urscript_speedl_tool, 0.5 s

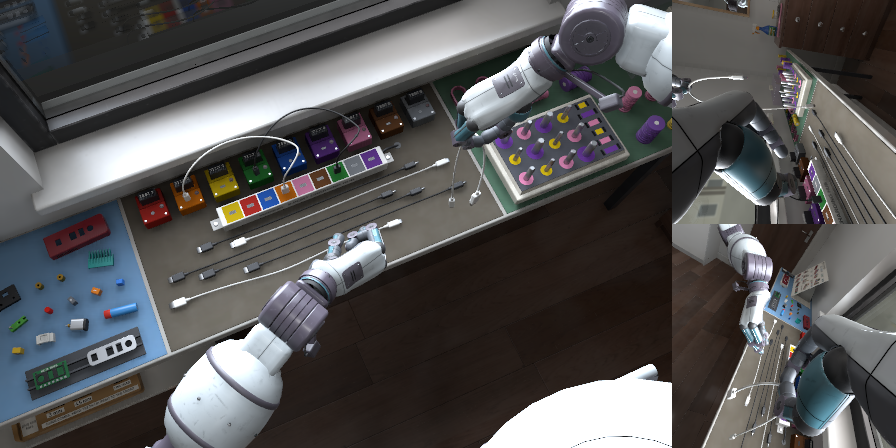R 227 929 511, -2 100 1, -96 -1 -26, 0, tips 24 50 134, 28 65 136, 9 56 79. L 24 1127 419, -10 66 75, -95 15 -26, 13, tips 21 -34 153, 23 -82 155, 9 -54 93. Base. Camera 1299, 0 93 37, 100 0 0

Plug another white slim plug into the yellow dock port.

speedl(in_tool([-0.046, 0.006, -0.070, 0.01, 0.00, -0.18]), a=5) # right
rq_move(255) # right
set_thumb([0.000, 0.000, 0.000]) # right
set_index([0.000, 0.000, 0.000]) # right
set_middle([0.000, 0.000, 0.000]) # right
speedl(in_tool([-0.019, -0.227, 0.065, 0.18, 0.03, 0.16]), a=5) # left
rq_move(226) # left
set_thumb([0.000, 0.000, 0.000]) # left
set_index([0.000, 0.000, 0.000]) # left
set_middle([0.000, 0.000, 0.000]) # left
set_base([0.000, 0.000, 0.000])
